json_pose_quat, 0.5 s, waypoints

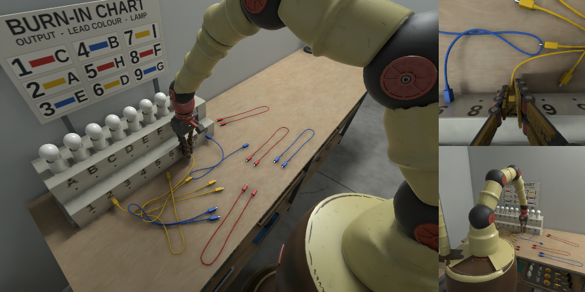R 639 -235 44, 1 0 -100, 28 96 0, 12. Base. Camera 279 290 688, 28 -66 -70, -91 -41 2
{"arm": {"position": [0.639, -0.235, 0.044], "rotation": [0.005, 0.141, 0.990, -0.001], "gripper": 0.012}, "base": [0.000, 0.000, 0.000]}

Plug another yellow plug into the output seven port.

{"arm": {"position": [0.639, -0.236, 0.044], "rotation": [0.013, 0.141, 0.990, -0.004], "gripper": 0.000}, "base": [0.001, 0.000, 0.000]}
